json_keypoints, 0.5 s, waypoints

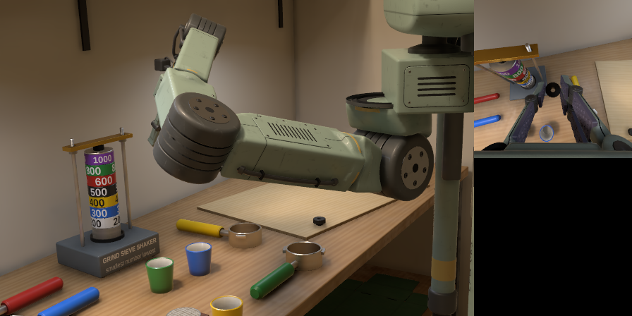R 646 -224 254, 44 -41 -80, -67 -74 0, 26. Base. Camera 352 1058 509, 11 -97 -23, -99 -10 -5
{"arm": {"points": [592.4, -175.2, 349.6, 661.3, -207.0, 253.8, 630.3, -241.0, 254.0]}, "base": [0.0, 0.0, 0.000]}

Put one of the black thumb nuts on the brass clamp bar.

{"arm": {"points": [695.8, -100.1, 390.9, 765.9, -125.4, 295.2, 745.4, -155.5, 295.0]}, "base": [-0.1, -0.1, 0.000]}
